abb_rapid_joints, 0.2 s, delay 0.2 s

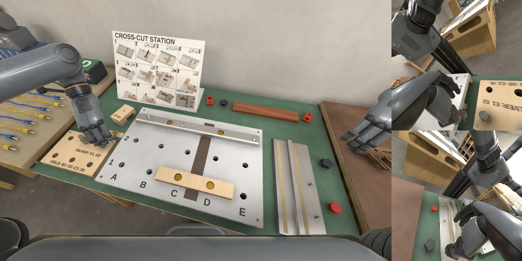R joints 89 109 -108 84 -48 105 36, 367 -472 175, 0 1 -100, -65 76 1, 53, tips 17 12 124, 27 81 125, 6 81 125, -16 81 121. L joints 52 87 -50 109 128 -103 -112, 418 324 115, -1 0 -100, 87 50 -1, 38, tips 16 -20 124, 26 -74 125, 6 -74 124, -15 -74 121. Torso joints 607. Base. Head 0 53. Camera 124 0 534, 60 0 -80, 0 -100 0
T_ROB_R: MoveAbsJ [89.4,108.6,-107.9,84.3,-48.0,104.8,36.2], vmax, fine, tool0;
T_ROB_R: g_MoveTo 52.6;
T_ROB_R: Set_thumb [17.1,12.0,123.6];
T_ROB_R: Set_index [26.7,81.2,125.0];
T_ROB_R: Set_middle [5.6,81.1,124.8];
T_ROB_R: Set_ring [-15.6,81.0,121.1];
T_ROB_L: MoveAbsJ [51.9,86.7,-50.4,109.0,127.7,-103.0,-111.9], vmax, fine, tool0;
T_ROB_L: g_MoveTo 37.6;
T_ROB_L: Set_thumb [16.3,-19.8,123.8];
T_ROB_L: Set_index [26.0,-74.2,124.8];
T_ROB_L: Set_middle [5.6,-73.8,124.4];
T_ROB_L: Set_ring [-15.0,-73.8,120.7];
Set_torso [607.2];
Set_base [0.0,0.0,0.0];
Set_head [0.1,53.0];

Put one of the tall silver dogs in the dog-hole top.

T_ROB_R: MoveAbsJ [89.3,108.6,-107.9,84.2,-48.0,104.8,36.1], vmax, fine, tool0;
T_ROB_R: Set_thumb [17.1,11.7,123.7];
T_ROB_R: Set_index [26.9,81.0,125.1];
T_ROB_R: Set_middle [5.6,81.3,124.8];
T_ROB_R: Set_ring [-15.9,81.3,121.0];
T_ROB_L: MoveAbsJ [49.4,85.7,-51.4,100.9,124.8,-102.8,-115.8], vmax, fine, tool0;
T_ROB_L: g_MoveTo 38.0;
T_ROB_L: Set_thumb [16.4,-19.6,123.8];
T_ROB_L: Set_index [25.8,-74.4,124.4];
T_ROB_L: Set_middle [5.6,-74.0,124.4];
T_ROB_L: Set_ring [-15.1,-73.8,120.7];
Set_base [-0.1,0.0,0.0];
Set_head [0.2,53.0];
